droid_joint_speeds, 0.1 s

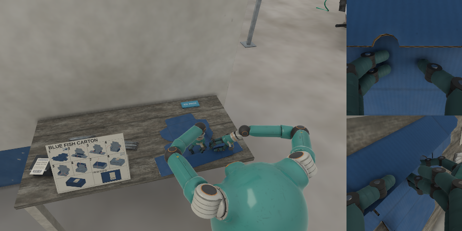R joints 58 63 -62 109 87 -36 -24, 460 -83 73, 22 69 -69, 21 66 72, 32, tips 0 -22 143, 12 27 147, -12 27 147. L joints 82 23 -72 68 74 -81 -33, 518 8 20, 2 -1 -100, 6 100 -1, 40, tips 0 28 145, 12 -30 147, -12 -27 146. Torso joints 471. Base. Camera -284 518 1236, 67 -28 -69, -37 -93 2

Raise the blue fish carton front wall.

[-0.22, 0.42, 0.23, 0.43, 0.57, -0.06, -0.61, 0.72, 0.000, 0.000, 0.000, 0.000, 0.000, 0.000, 0.000, 0.000, 0.000, 0.00, 0.01, 0.00, 0.02, 0.00, -0.01, 0.01, 0.65, 0.000, 0.000, 0.000, 0.000, 0.000, 0.000, 0.000, 0.000, 0.000, 0.000, 0.000, 0.000, 0.00]
